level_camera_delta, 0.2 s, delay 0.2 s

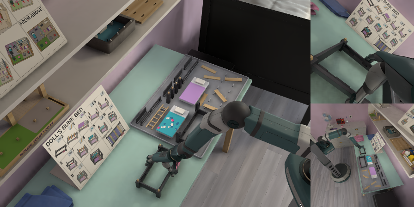R 5 1478 883, -4 100 -6, -88 0 47, 96, tips 15 -23 117, 21 114 120, 4 109 124. Base. Camera 1508, -1 75 66, 100 1 0

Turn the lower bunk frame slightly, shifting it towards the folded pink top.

R500501500500500500489t501527507i500477507m500488502 B500500500
